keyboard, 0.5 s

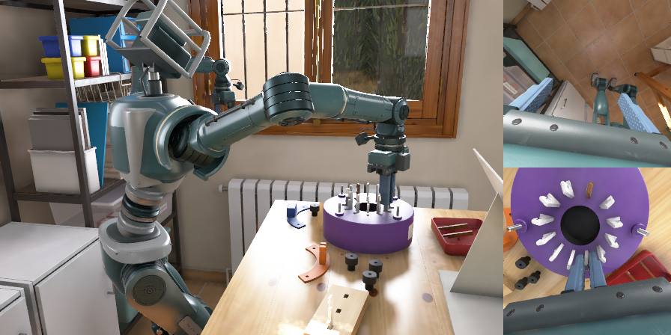R 308 357 968, 0 100 -1, 69 1 72, 9. L -111 278 1650, 0 100 0, 48 0 -88, 110. Base. Camera 465, -1 27 96, 100 3 0

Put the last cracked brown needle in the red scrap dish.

R> r11 z4
